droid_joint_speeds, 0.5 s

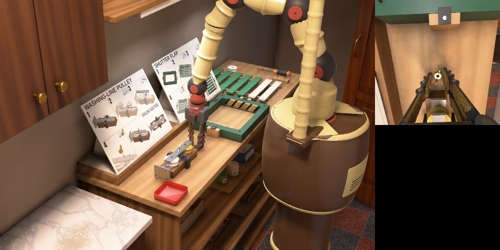R joints -21 25 47 93 1 14 -83, 473 168 23, 0 0 -100, -97 -22 0, 28. Torso joints 408. Base. Camera -740 1576 1148, 58 -65 -49, -74 -67 1

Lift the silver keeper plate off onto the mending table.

[-0.01, -0.15, -0.04, 0.09, -0.01, 0.10, 0.01, 0.78, 0.000, 0.000, 0.000, 0.000]
